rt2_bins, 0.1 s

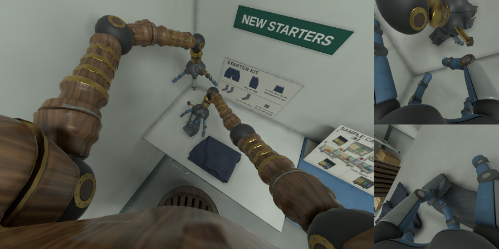R 643 73 851, -53 40 -75, 59 -45 -67, 0, tips 0 -8 181, 117 0 176, -1 11 179, -117 0 177. L 837 90 1074, 0 0 -100, -100 -6 0, 46, tips 0 32 179, 146 0 157, 0 -33 179, -146 0 158. Base. Head 10 58. Camera 108 13 1735, 52 9 -85, 18 -98 0

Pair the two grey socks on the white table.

0 129 128 127 123 122 128 203 128 111 130 133 128 124 128 146 132 126 128 127 128 128 128 128 128 128 195 128 128 128 128 128 128 128 128 128 128 128 128 128 128 128 128 128
